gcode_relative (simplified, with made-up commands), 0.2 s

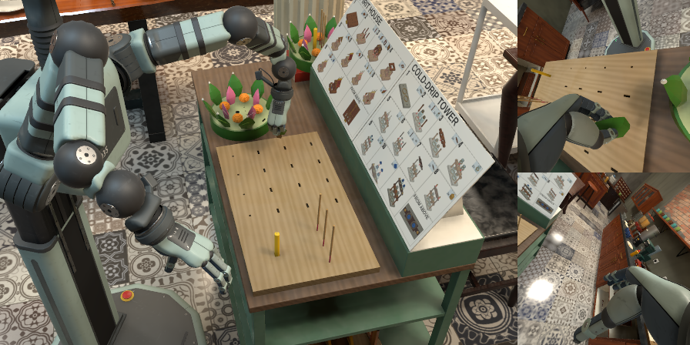R 443 -330 438, 0 0 -100, 100 0 0, 81, tips 13 -10 103, 18 89 104, 3 90 105, -11 90 102. L 403 477 106, 4 39 -92, 8 92 39, 6, tips 13 -28 104, 20 -47 105, 6 -46 105, -8 -34 52. Base. Camera 695 -876 1214, -19 71 -68, 97 24 -2

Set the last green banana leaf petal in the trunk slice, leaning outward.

T1 G91 G1 X-0.2 Y0.3 Z0.1
T2 G91 G1 X-5.1 Y10.7 Z0.6 A-0.1 B0.0 C8.1 S0.0
